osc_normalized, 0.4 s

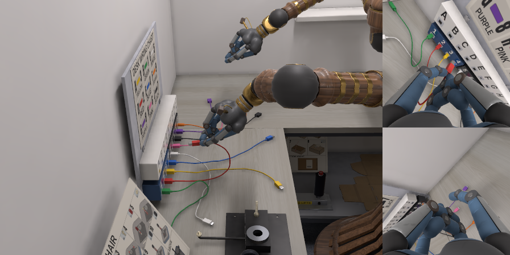R 702 -467 244, 78 5 -63, -63 -4 -78, 0, tips 0 27 137, 22 0 179, 0 -26 93, -23 1 179. L 731 149 170, 72 17 -67, 66 15 74, 0, tips 0 -27 137, 10 0 176, 0 26 94, -11 0 176. Base. Camera 508 1443 962, 17 -85 -49, -98 -17 -6

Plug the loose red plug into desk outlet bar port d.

[0.000, 0.000, 0.000, 0.000, 0.000, 0.000, 1.00, 0.000, 0.000, 0.000, 0.000, 0.000, 0.000, 0.000, 0.000, 0.000, 0.000, 0.000, 0.000, 0.319, -0.206, -0.084, -0.006, -0.018, -0.202, 1.00, 0.000, 0.000, 0.000, 0.000, 0.000, 0.000, 0.000, 0.000, 0.000, 0.000, 0.000, 0.000, 0.000, 0.000, 0.000]
